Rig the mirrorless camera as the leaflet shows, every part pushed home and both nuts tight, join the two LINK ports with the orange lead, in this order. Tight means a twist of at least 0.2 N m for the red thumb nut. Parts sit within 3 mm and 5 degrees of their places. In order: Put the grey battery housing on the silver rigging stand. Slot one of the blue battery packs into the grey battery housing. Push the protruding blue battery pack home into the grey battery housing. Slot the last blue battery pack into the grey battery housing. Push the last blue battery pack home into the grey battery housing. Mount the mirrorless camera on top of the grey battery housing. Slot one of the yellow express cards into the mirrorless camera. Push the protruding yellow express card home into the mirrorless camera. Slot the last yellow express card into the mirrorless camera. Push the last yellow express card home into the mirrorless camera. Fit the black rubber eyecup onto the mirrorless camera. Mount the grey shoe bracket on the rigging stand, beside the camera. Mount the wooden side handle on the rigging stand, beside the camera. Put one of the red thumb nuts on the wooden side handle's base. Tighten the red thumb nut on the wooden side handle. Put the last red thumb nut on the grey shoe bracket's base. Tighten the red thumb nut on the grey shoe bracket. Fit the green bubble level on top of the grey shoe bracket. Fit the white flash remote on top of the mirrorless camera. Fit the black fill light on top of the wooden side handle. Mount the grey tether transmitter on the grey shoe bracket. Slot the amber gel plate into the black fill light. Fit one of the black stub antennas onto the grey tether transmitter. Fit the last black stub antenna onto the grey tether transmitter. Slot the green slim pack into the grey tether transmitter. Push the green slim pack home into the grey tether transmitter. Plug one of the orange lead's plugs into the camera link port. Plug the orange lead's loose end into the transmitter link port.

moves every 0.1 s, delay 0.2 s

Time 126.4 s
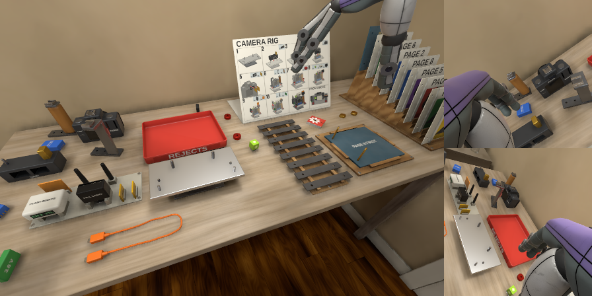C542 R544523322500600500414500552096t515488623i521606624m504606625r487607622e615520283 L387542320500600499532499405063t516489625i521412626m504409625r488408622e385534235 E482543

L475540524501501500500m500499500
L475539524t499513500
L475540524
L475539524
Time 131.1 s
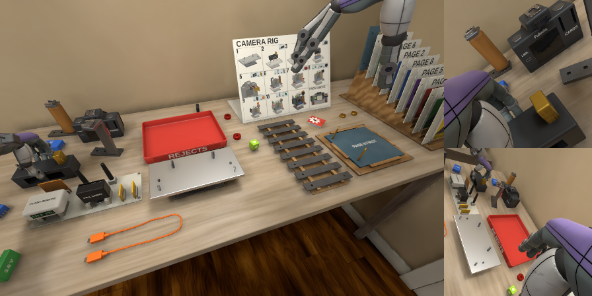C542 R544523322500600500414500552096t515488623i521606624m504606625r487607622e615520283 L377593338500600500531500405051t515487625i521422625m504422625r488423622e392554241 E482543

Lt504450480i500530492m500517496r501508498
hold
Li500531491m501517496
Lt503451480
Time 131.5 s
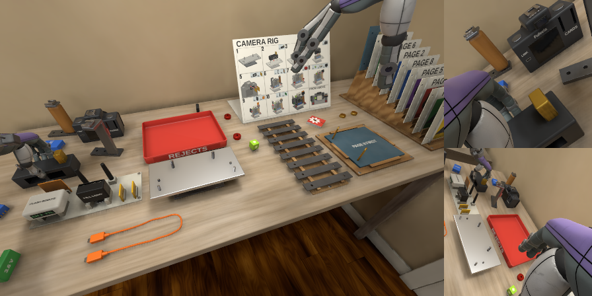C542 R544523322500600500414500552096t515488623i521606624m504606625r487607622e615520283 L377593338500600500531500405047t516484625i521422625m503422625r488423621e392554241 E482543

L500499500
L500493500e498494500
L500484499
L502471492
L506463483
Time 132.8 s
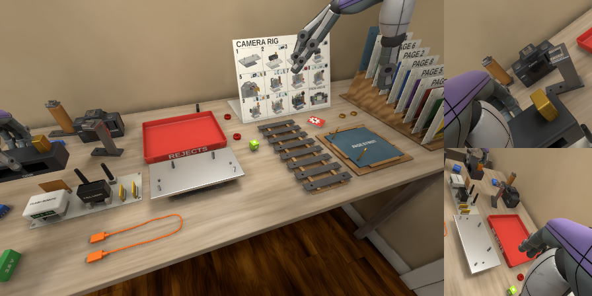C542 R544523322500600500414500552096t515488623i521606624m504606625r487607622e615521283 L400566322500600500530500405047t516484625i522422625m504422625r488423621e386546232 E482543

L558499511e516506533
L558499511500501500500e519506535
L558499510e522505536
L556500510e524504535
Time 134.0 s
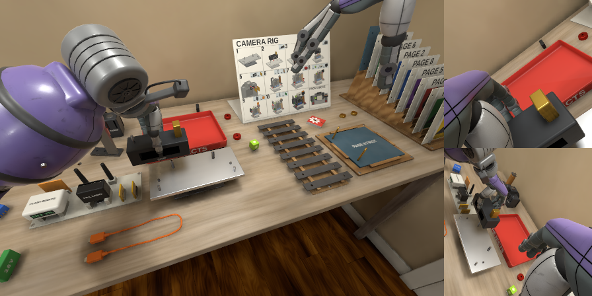C542 R544523322500600500414500552096t515488623i521606624m504606625r487607622e615520283 L470566336500600500528500404047t516484625i522422625m504422625r488422622e419549274 E482543

L528510505e514490510
L509511502e501495502
L500509499e497500499
hold
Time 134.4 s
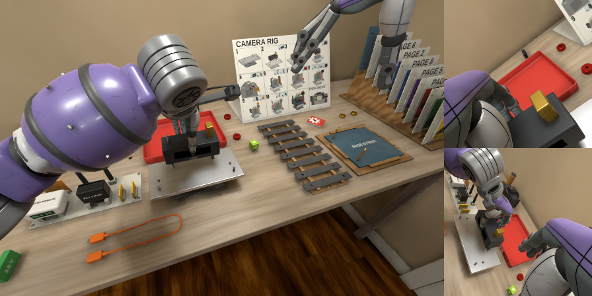C542 R544523322500600500414500552096t515488623i521606624m504606625r487607622e615521283 L482570338500600500528500404048t514485624i522423625m504422625r488422622e426546279 E482543

hold
hold
L499500501500497500500
L498501501500495500500t505450480i498529492e502494502
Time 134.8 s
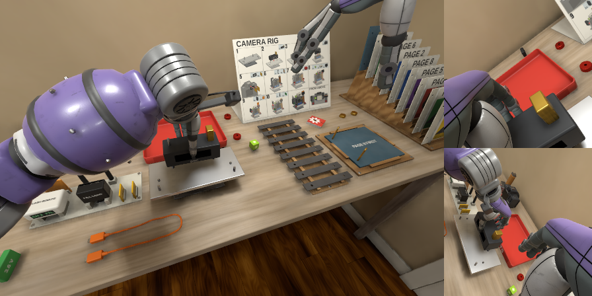C542 R544523322500600500414500552096t515488623i521606624m504606625r487607622e615520283 L482571338500600500528500404048t513485624i522423625m504422625r488422622e426546278 E482543

L499502501499496500500e500491502
L500501500500498500500e498491501
L500502500e496493500
L500502500e497493500
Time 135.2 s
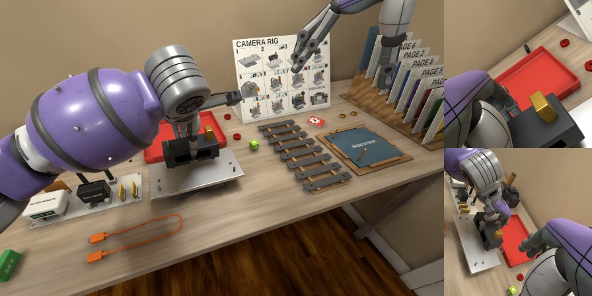C542 R544523323500600500414500552096t515488623i521606624m504606625r487607622e615521283 L482572338500600500533500406048t514485624i520423625m504422625r487422622e426543279 E482543

L500503500e497493500
L500502500e497494500
L500503500e498497500
L500503500
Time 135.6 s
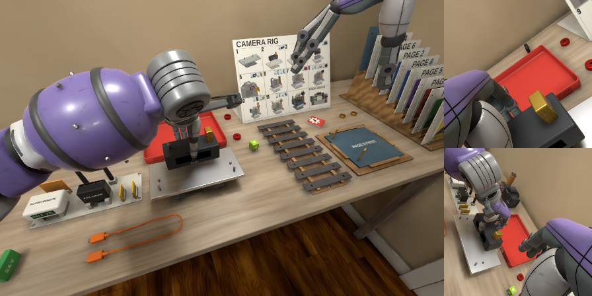C542 R544523323500600500414500552096t515488623i521606624m504606625r487607622e615521283 L482573338500600500533500405048t513485624i520423625m504422625r487422622e425541279 E482543

hold
hold
hold
L500502500
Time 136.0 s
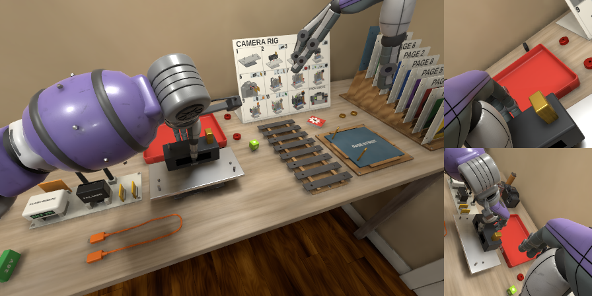C542 R544523322500600500414500552096t515488623i521606624m504606625r487607622e615521283 L482574338500600500532500405048t513485624i520423625m504422625r487422622e424541279 E482543

L500504500
L499506500
L499506500
L500507500
L500507500
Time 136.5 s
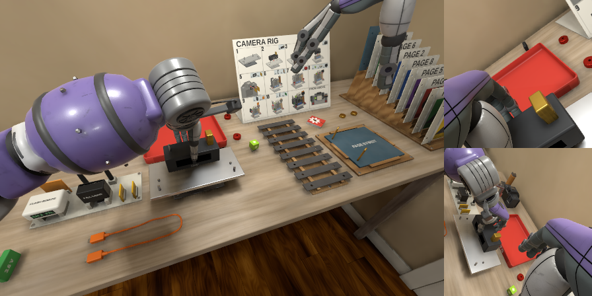C542 R544523322500600500414500552096t515488623i521606624m504606625r487607622e615520283 L482576338500600500532500405048t513485624i520423625m504422625r487422622e424542279 E482543

L500507500
L499505500
L499503500
hold
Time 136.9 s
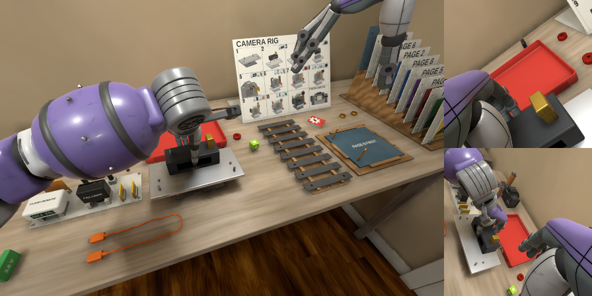C542 R544523322500600500414500552096t515488623i521606624m504606625r487607622e615520283 L482579338500600500532500405048t513485624i520423625m504422625r487422622e424543278 E482543

Lt506450480i500529492
hold
L499503500t504461488i500522495m500513497r500506499
L500502500t501486498i500508499m500504499r500502500
L500500500500500500500t500501500i499500500m500499500r500499500
Lt500501500i499499500r500498500
L500500500t500501500i500498500m500498500r500498500
Lt500501500i500498500m500498500r500497500
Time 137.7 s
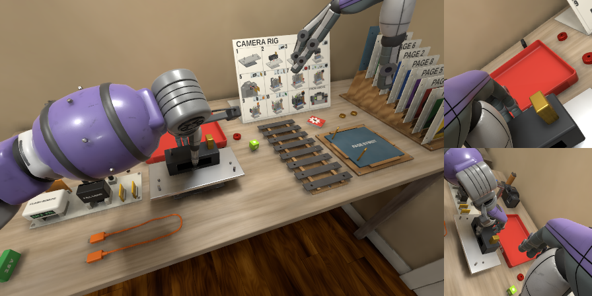C542 R544523322500600500414500552096t515488623i521606624m504606625r487607622e615520283 L482579339500600500532500405052t514488624i520421625m504421625r487421622e424543278 E482543

Lt500505499i500494500m500494500r500495500
Lt501510499i500490500m500490500r500490500
Lt501506500i501493500m500493500r500493500
Lt501501501i501498500m500498500r500498500
Li501502500m500502500
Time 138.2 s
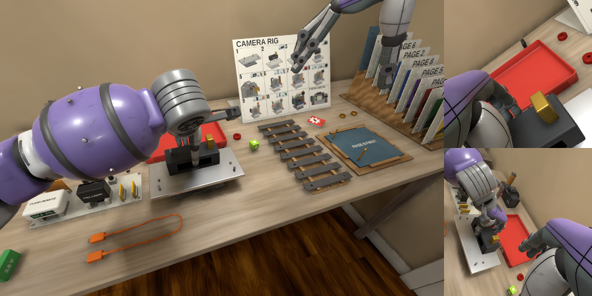C542 R544523322500600500414500552096t515488623i521606624m504606625r487607622e615521283 L482579339500600500532500405067t514495624i520413625m504413625r487413622e424543278 E482543

L500498500
L500487500t500499500
L499475500t500499500
L500469501
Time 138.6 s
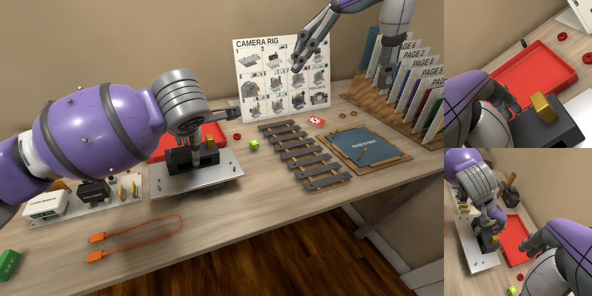C542 R544523322500600500414500552096t515488623i521606624m504606625r487607622e615520283 L482578338500600500533500405065t515494625i521414625m504413625r487413622e424543279 E482543

L500471500e501477504
L500480500e498479502
Le500491501
hold
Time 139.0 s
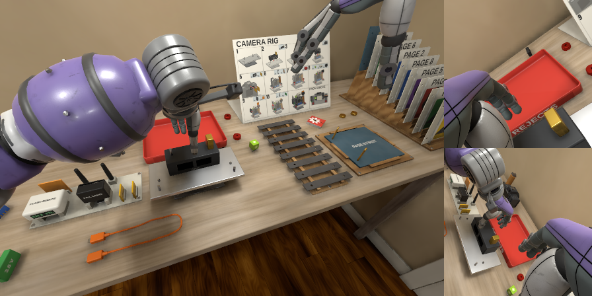C542 R544523323500600500414500552096t515488623i521606624m504606625r487607622e615521283 L482566339500600501532501405065t515493625i521414625m504414625r487413622e424535280 E482543

hold
hold
Lt500502500i499497500m500505498r500502500
Lt500508500i497491500m501522490r500516496
Lt500514499i495484499m501536472r502539478
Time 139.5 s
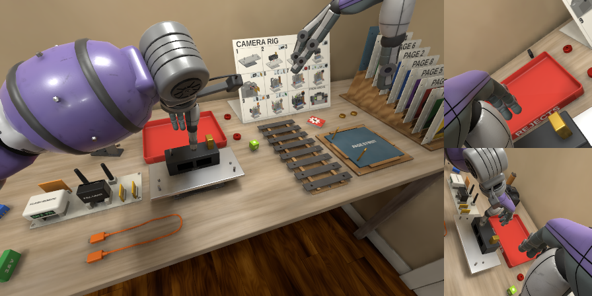C542 R544523323500600500414500552096t515488623i521606624m504606625r487607622e615521283 L482566339500600500532500405065t515493625i521414625m504414625r487413622e424535280 E482543

Lt500516498i495484498m502535460r502542459
Lt501512498i498490498m500520461r502529454
Li498496499m500507480r501510469
Li499499500m501501491
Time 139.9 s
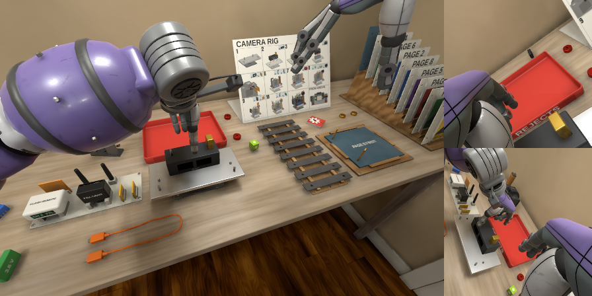C542 R544523323500600500414500552096t515488623i521606624m504606625r487607622e615521283 L482566339500600500533500405068t515508624i517396624m505453591r489456591e424535280 E482543

Lt500501500m501500496r500500494
Lr500499496
hold
L493501499500501501500t500489501i500505501
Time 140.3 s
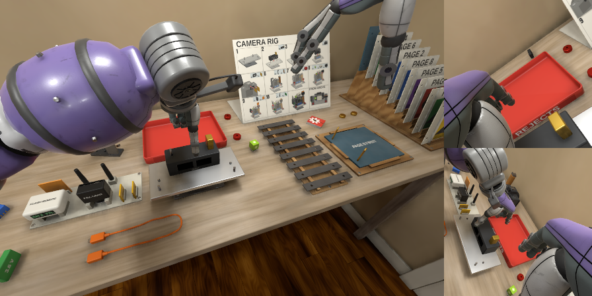C542 R544523323500600500414500552096t515488623i521606624m504606625r487607622e615521283 L482566339500600500532500405072t515513623i516395624m506456575r490460568e424535280 E482543

L482503496500502501500t500488501i500510501
L468505493500503502500t500488501i500512501
L455507490500504502500t500489500i500508499
L448508488499505503500t500488500i500509499e456502469
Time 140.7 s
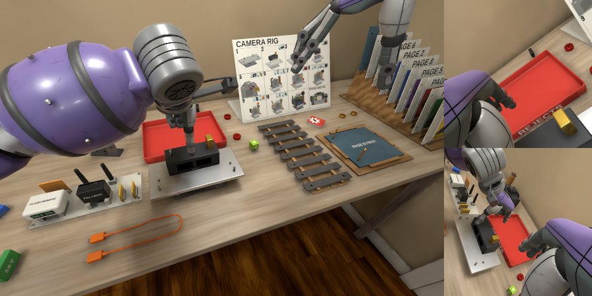C542 R544523323500600500414500552096t515488623i521606624m504606625r487607622e615521283 L477566337499600500531501405057t515502624i516404626m506456574r490459566e418536277 E482543

L446509487499506503500t500495500i500503500
L446508487499506504500t501479499i501521499m500500498r500500498
L446509487499505504500t500497500i500504500m500501500r500501500
L446509487500505503500t500486499i500515499m500500499r500500499
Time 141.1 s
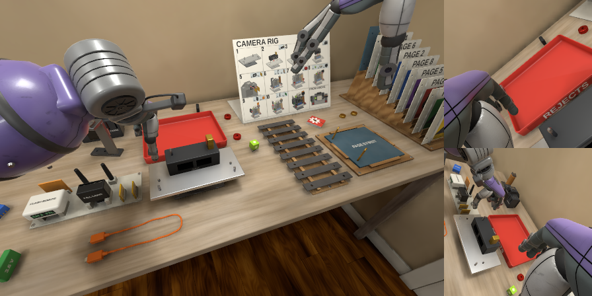C542 R544523323500600500414500552096t515488623i521606624m504606625r487607622e616521283 L456570332495600500523501403042t515492624i516413625m506456574r490459566e402537263 E482543

L447509487500505503500t499507500i499494500m500500501r500500501e471499458
L447509488499505503500e474496458
L446509487499505503500
L447509487500505503500t500503500
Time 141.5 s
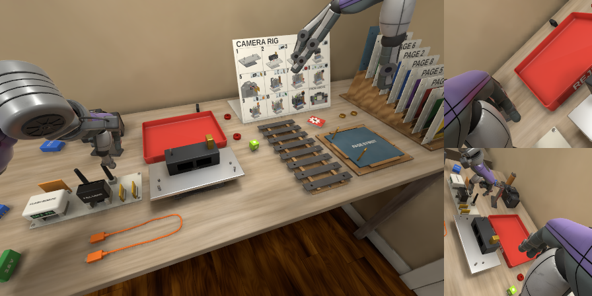C542 R544523323500600500414500552096t515488623i521606624m504606625r487607622e616521283 L433573327490599500516502401029t515483624i515423625m507456574r490460566e390537245 E482543

L445508487500506504500
L445509487499506504500
L447509488499505503500
L447509488500505503500
